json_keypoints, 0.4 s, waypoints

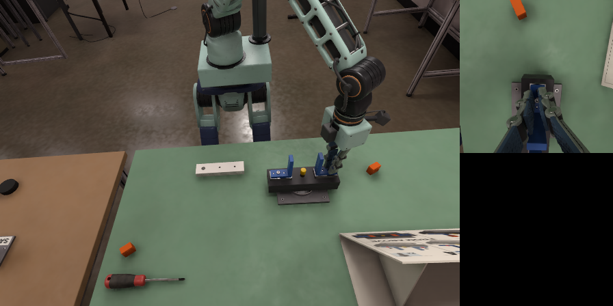R 497 290 103, 1 0 -100, 95 30 1, 9. Base. Camera 925 68 705, -63 -8 -77, 0 99 -10
{"arm": {"points": [496.5, 290.1, 223.0, 483.2, 286.0, 102.9, 511.3, 294.9, 103.1]}, "base": [0.0, 0.0, 0.000]}

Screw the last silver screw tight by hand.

{"arm": {"points": [503.0, 289.1, 220.9, 495.3, 295.0, 100.9, 511.3, 283.0, 101.0]}, "base": [0.2, -0.1, 0.000]}
